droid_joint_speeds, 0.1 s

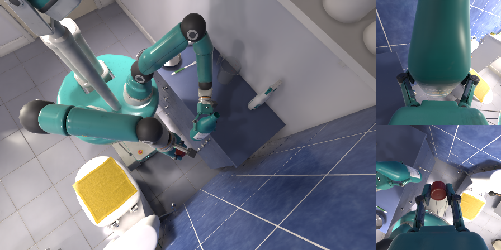R joints -44 30 79 -20 62 -160, 487 95 335, 34 23 -91, 48 -88 -5, 34. L joints 42 20 134 -89 -59 26, 464 274 161, 76 -60 -26, -56 -80 22, 82. Torso joints 534. Camera 541 18 1028, -16 23 -96, 62 78 8

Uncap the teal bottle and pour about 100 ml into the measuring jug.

[0.00, 0.00, 0.00, 0.00, 0.00, 0.00, 1.00, 0.65, -0.15, -0.01, -0.62, -0.36, 0.87, 0.24, 0.000]
